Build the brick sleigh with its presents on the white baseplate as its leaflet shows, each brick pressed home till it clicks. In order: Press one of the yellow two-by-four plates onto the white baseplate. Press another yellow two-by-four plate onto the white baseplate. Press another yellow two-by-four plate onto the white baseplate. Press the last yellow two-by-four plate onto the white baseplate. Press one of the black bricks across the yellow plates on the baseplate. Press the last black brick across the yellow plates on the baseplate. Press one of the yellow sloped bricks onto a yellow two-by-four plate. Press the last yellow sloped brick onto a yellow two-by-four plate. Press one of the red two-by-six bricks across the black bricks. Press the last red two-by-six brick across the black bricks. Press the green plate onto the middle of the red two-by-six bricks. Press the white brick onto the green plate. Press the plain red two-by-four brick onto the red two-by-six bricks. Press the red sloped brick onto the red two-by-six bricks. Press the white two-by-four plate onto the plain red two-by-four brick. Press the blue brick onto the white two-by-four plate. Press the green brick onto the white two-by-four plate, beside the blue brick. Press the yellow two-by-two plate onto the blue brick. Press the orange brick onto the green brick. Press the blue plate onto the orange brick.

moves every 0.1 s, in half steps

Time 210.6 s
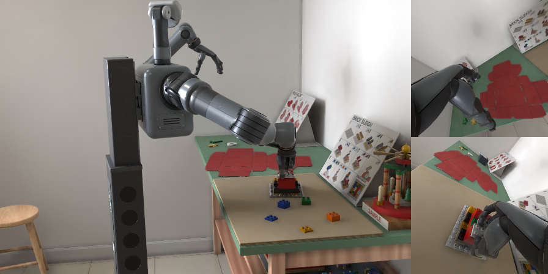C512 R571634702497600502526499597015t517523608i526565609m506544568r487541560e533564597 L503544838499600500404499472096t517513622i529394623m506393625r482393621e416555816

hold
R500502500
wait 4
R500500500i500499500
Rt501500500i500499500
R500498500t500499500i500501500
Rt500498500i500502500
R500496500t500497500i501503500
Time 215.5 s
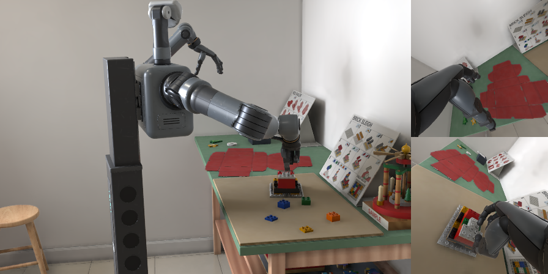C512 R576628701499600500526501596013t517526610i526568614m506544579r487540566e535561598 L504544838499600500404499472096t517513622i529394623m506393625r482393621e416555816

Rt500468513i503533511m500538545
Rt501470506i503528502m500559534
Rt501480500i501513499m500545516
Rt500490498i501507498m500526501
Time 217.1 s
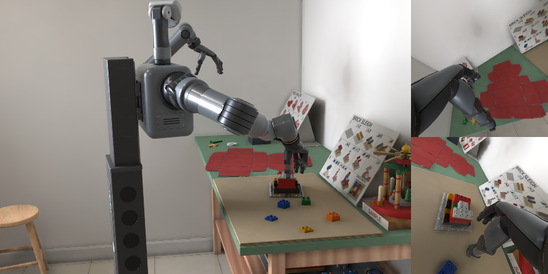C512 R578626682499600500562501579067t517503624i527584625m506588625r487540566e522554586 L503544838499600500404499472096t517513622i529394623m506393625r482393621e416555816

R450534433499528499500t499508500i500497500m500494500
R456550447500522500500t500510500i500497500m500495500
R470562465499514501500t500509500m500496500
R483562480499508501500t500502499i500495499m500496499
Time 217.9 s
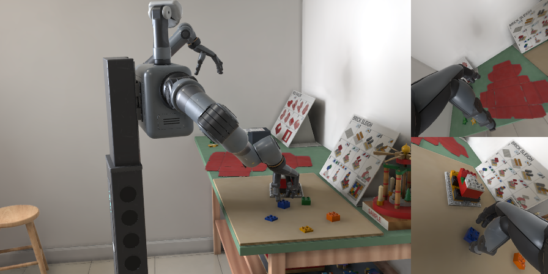C512 R567642669499600499575501566043t517517624i526576625m506577624r487540566e510558580 L503544838499600500404499472096t517513622i529394623m506393625r482393621e416555816

Rt500499500i500501500m500501500r500500501
R500500500i500503500m500503501
hold
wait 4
R497504500
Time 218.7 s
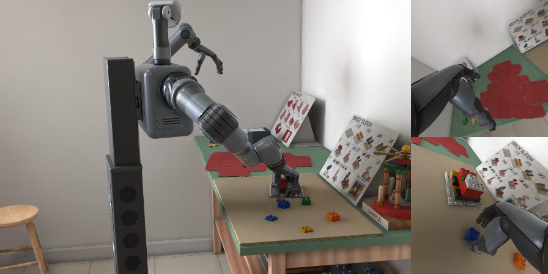C512 R567642669499600499575501566045t517516624i526578624m506578624r487540567e510558580 L503544838499600500404499472096t517513622i529394623m506393625r482393621e416555816

R497510500
R497518500
R500522500t500504500i500498500m500498500
R501518499t500506500i500495500m500495500e503506503
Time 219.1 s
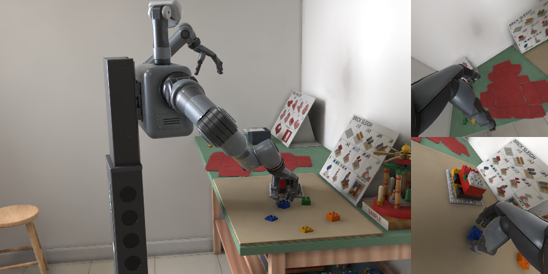C512 R567646669499600499575501566044t517517624i526577624m506577624r487540567e509561581 L503544838499600500404499472096t517513622i529394623m506393625r482393621e416555816

R500512500e503504503
Rt500505500i500496500m500495500
Rt500504500i500496500m500495500
Rt500504500i500496500m500495500
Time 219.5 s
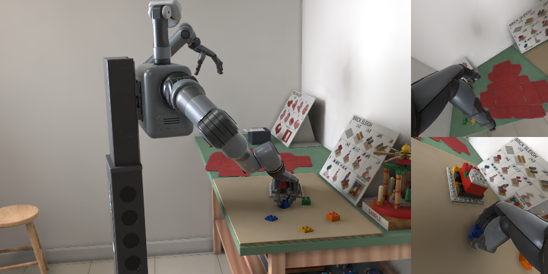C512 R567647669499600499575501566030t517523624i526571624m506570624r487540567e509562581 L503544838499600500404499472096t517513622i529394623m506393625r482393621e416555816

Rt500504500i500496500m500495500
Rt500499500i500496500m500501500
Rt500508498m500497499r500500499
Rt502525492i499490497m500489495r500500497
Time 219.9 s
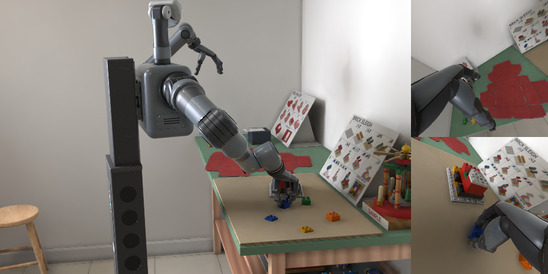C512 R567647669499600499575501566028t517524623i525569625m506569624r487540566e509562581 L503544838499600500404499472096t517513622i529394623m506393625r482393621e416555816

Rt504538484i499483494m500482492
Rt505540482i498481493m500481491r500500497
R500496500i498480493m500480492r500500497
R500490500500498500500r500500497
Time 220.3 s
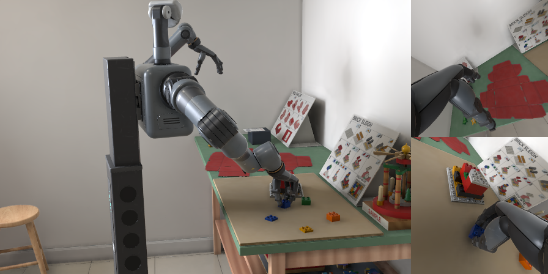C512 R567647669499600499575501566025t516527623i525568624m506569624r487540563e509561581 L503544838499600500404499472096t517513622i529394623m506393625r482393621e416555816

R503478505500496500500r500500497
R504468514500492500500t506538483m500479491r500500497
R510456528500482500500
R513448539500472500500t507538483r500501498
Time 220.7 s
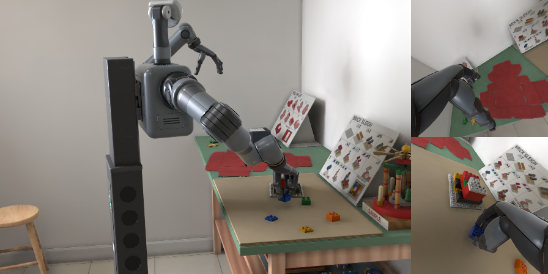C512 R568640672499600499570501571025t516527623i525568624m506569624r487540559e513557582 L503544838499600500404499472096t517513622i529394623m506393625r482393621e416555816

R515442549501468501500
R517442550500466500500
R517446550500464500500r500501499
R518458549500466500500
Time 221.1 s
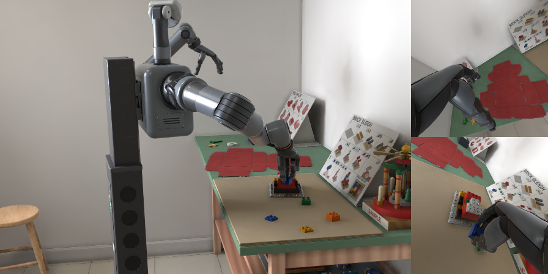C512 R572628683500600499549501587025t517527623i525568624m506568624r487541558e523551586 L503544838499600500404499472096t517513622i529394623m506393625r482393621e416555816

R518470549500468500500
R517478550500466500500
R515490549501466501500
R515498546501470501500
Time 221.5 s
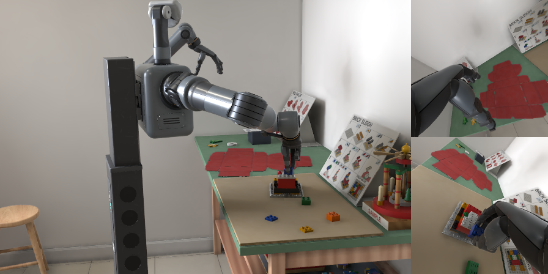C512 R576624693499600499526501597025t517527623i525568624m506568624r487542557e532552593 L503544838499600500404499472096t517513622i529394623m506393625r482393621e416555816

R512504538500476500500
R510504528500480500500
R508504518500486500500
R505502510500492500500
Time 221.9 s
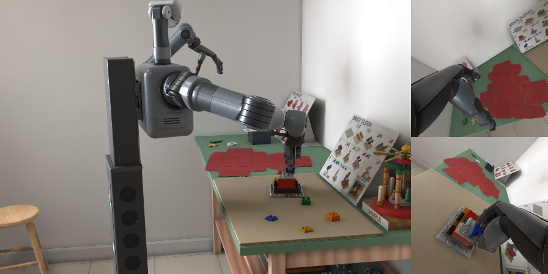C512 R578624700499600499510501599025t517527623i525568624m506568624r487542557e538555599 L503544838499600500404499472096t517513622i529394623m506393625r482393621e416555816

R502500504
hold
R500500500
hold
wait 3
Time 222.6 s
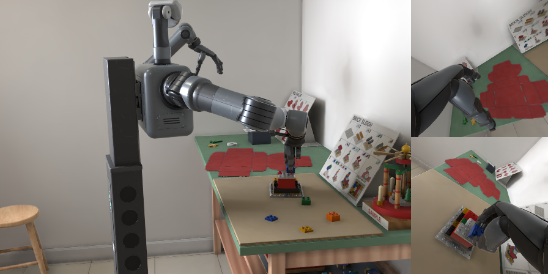C512 R578625701499600499509501600025t517527623i525568624m506568624r487542557e539555600 L503544838499600500404499472096t517513622i529394623m506393625r482393621e416555816

R500506497501502499500
R500512494
R500512497501502501500
R501510501
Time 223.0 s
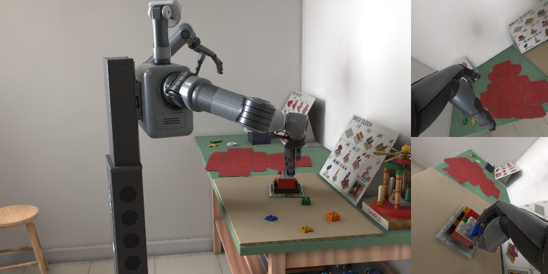C512 R578627700499600500511500599025t517527623i525568624m506568624r487542557e538556599 L503544838499600500404499472096t517513622i529394623m506393625r482393621e416555816

R501508501500500500500
R501508501
R500510500
R500514500
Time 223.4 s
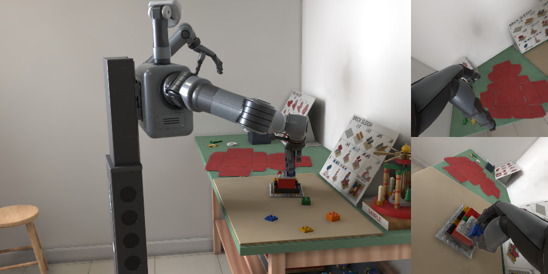C512 R578628700499600500510500599025t517527623i525568624m506568624r487542557e538557600 L503544838499600500404499472096t517513622i529394623m506393625r482393621e416555816

R499522499
R499526499
R499530499
R500534497t505540482m500481492r500501499
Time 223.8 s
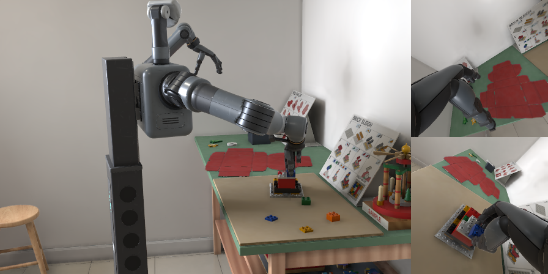C512 R578629701501600501510499599025t517526623i525568624m506567623r487542557e538558600 L502543837500600500404500472096t517513622i529394623m506393625r482393621e416555816

R500534497
hold
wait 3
R500522497t502521494i499490498m500490497
R500512497t500501500i500499500m500499500
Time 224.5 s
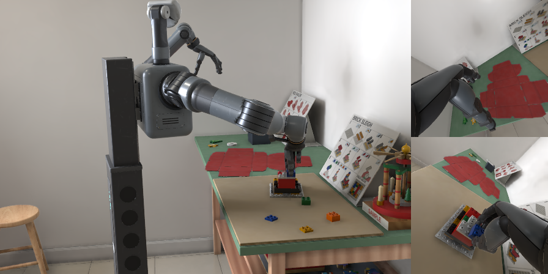C512 R578629701500600501511499599026t516525623i525568624m506568624r486543556e538558600 L503544838499600500404499472096t517513622i529394623m506393625r482393621e416555816

R500506497t500499500i500501500m500501500
R500500497t500499500i500502500m500501500
Rt500499500i500502500m500502500
R500498497t500498500i500502500m500502500 L501498499
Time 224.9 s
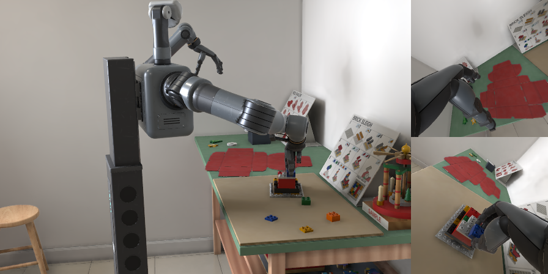C512 R578629700499600500510500599031t516523623i526571624m506570624r486543556e538558600 L503544838499600500404499472096t517513622i529394623m506393625r482393621e416555816

Rt500491500i501508500m500508500r500499504
Rt500493500i501508500m500508500r500497506
Ri500505500m500505500r500497507
Ri500500501m500501500r500499506
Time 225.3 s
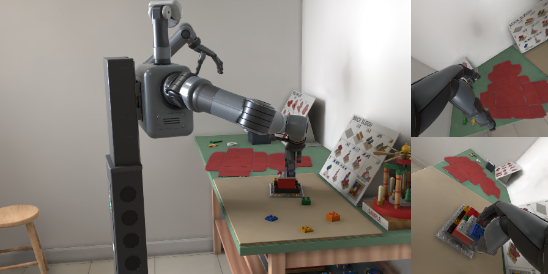C512 R578629700499600500510500599045t516516623i526578624m506578624r487540563e538557600 L504544838499600500404499472096t517513622i529394623m506393625r482393621e416555816

R497498500t501500500i500499500
R499488501i500499500r500501503 L497500500
R501476499m500499501
R505466486r500500501
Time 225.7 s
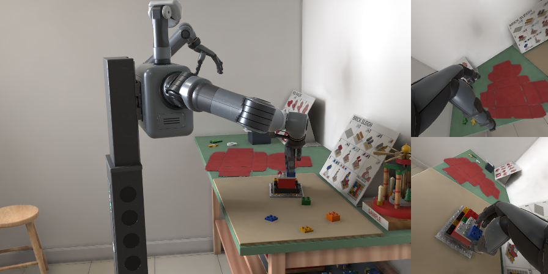C512 R579624699499600500510500599044t517516623i526577625m506577625r487541567e538555598 L503544838499600500404499472096t517513622i529394623m506393625r482393621e416555816

R511462467500502500500t500499500i500501500m500501500
R522474439m500501500e480460474
R531494420500504500500e474462472
R531514418
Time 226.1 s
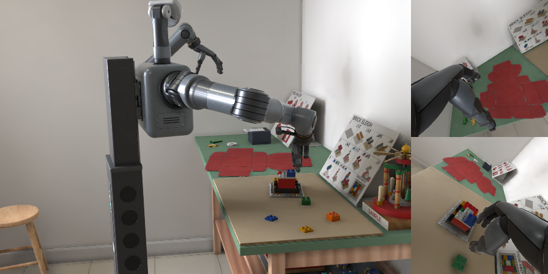C512 R584621686499600500513500599046t517515623i526578625m506578625r487540567e534548594 L503543838499600500404499472096t517513622i529394623m506393625r482393621e416555816

R527530431497504500500
R520550451
R512568468
R506572484500502500500
